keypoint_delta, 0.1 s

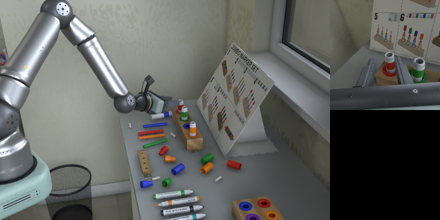R 13 663 1368, 74 29 61, 62 5 -78, 35. Base. Camera 763, -1 46 89, 100 2 0

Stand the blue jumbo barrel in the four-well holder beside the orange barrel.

R498475518490552482485553478 B500500500
